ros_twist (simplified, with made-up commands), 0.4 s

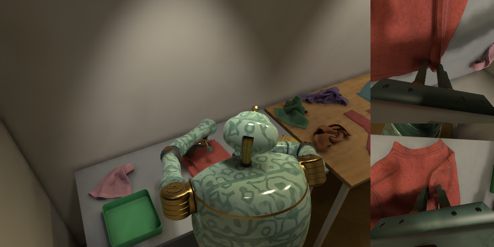R 336 -37 43, -21 41 -89, -26 85 45, 24. L 592 105 36, 9 55 -83, -25 82 51, 25. Base. Camera -474 296 1152, 75 -14 -64, -22 -97 -6

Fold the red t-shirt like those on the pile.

right_twist: {linear: {x: 0.017, y: -0.053, z: -0.002}, angular: {x: -0.33, y: -0.10, z: 0.00}}
right_gripper: {position: 0.024}
left_twist: {linear: {x: 0.011, y: -0.040, z: 0.001}, angular: {x: -0.35, y: -0.15, z: -0.01}}
left_gripper: {position: 0.025}
cmd_vel: {linear: {x: 0.000, y: 0.000}, angular: {z: 0.000}}
